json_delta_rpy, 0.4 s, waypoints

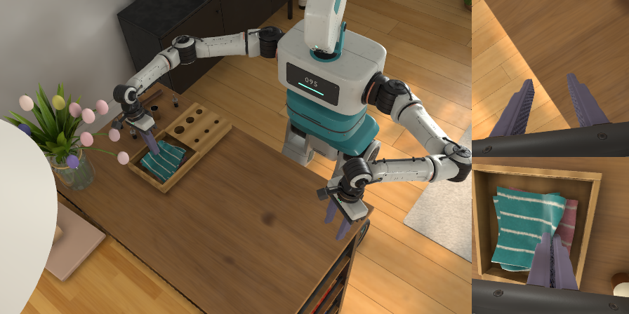R 559 -392 992, 1 24 -97, -6 -97 -24, 3. L 480 312 1063, 15 -8 -98, -43 -90 0, 51. Base. Camera 1119 608 2344, -42 -44 -80, -63 77 -9

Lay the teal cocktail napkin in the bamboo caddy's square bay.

{"right": {"position": {"x": -0.4, "y": -6.9, "z": -6.5}, "rotation": {"roll": -1.0, "pitch": 0.0, "yaw": 0.4}, "grip": 0.00}, "left": {"rotation": {"roll": 0.1, "pitch": 0.0, "yaw": -0.5}}}
